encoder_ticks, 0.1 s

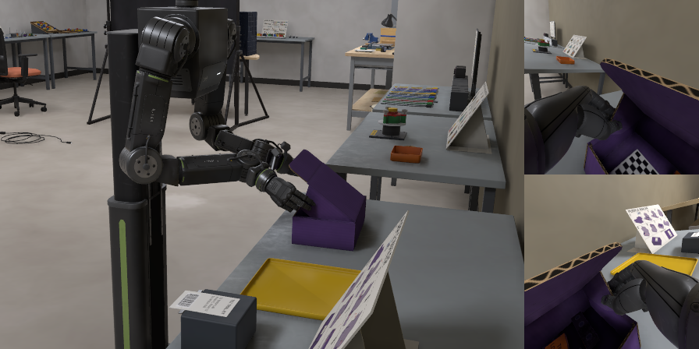R joints -14 13 -37 107 -63 -62 142, 427 -118 933, 78 27 -57, 39 -92 10, 0, tips 15 34 104, 20 47 105, 5 43 105, -9 36 47, -18 35 43. L joints -14 12 -36 106 -63 -61 141, 431 115 929, 77 -28 -57, -40 -91 -11, 0, tips 15 -34 104, 21 -47 107, 3 -42 104, -9 -36 47, -18 -35 43. Torso joints 889. Base. Camera 672 -1698 1458, -22 94 -27, 97 24 2
1890,2196,1626,3270,1330,1338,3660,0,15,34,104,20,47,105,5,43,105,-9,36,47,-18,35,43,1893,2185,1634,3255,1329,1357,3651,0,15,-34,104,21,-47,107,3,-42,104,-9,-36,47,-18,-35,43,889,0,0,2048

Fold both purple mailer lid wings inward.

1892,2199,1624,3269,1344,1344,3649,0,14,66,84,14,23,92,4,28,95,-9,36,47,-18,35,43,1896,2188,1632,3254,1343,1363,3640,0,15,-67,84,12,-19,92,4,-33,98,-9,-36,46,-18,-35,43,888,0,0,2048
